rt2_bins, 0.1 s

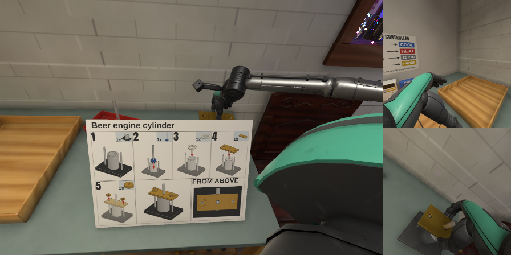R 440 -505 147, 1 -2 -100, 77 -64 2, 52, tips 15 12 124, 24 79 125, 6 79 126, -10 43 56, -22 41 51. L 485 248 204, 61 -41 -67, -78 -48 -41, 96, tips 15 12 123, 21 -106 124, 4 -106 125, -13 -107 122, -28 -104 102. Base. Head -41 37. Camera 107 -58 555, 54 -53 -66, -65 -75 6

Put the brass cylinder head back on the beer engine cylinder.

0 127 128 126 128 128 128 155 128 128 128 128 128 128 128 127 128 128 128 128 128 128 128 128 128 128 128 128 128 0 128 128 128 128 128 128 128 128 128 128 128 128 128 128 128 128 128 128 128 128
